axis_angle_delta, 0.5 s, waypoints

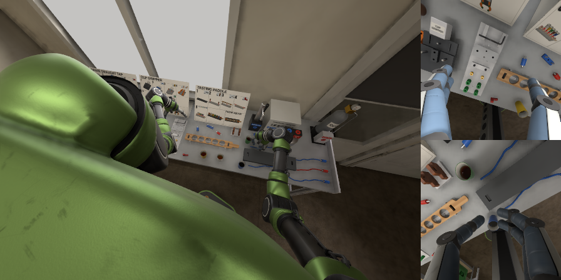R 566 6 210, 2 1 -100, -10 -99 -2, 21, tips 0 -20 146, 12 19 146, -12 19 146. L 439 590 208, 3 3 -100, 64 -77 0, 126, tips 0 75 145, 12 -74 147, -12 -74 147. Base. Camera 86 37 1043, 37 25 -89, 57 -82 0

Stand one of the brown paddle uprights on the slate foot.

right position: -0.1 0.1 0.0; rotation: -0.25 -0.86 0.44 0.1; gripper: 2.2; thumb: 0.0 0.0 0.0; index: 0.0 0.0 0.0; middle: 0.0 0.0 0.0
left position: 0.0 0.1 0.0; rotation: 0.25 -0.93 0.26 0.1
base: 6.4 -2.5 15.6
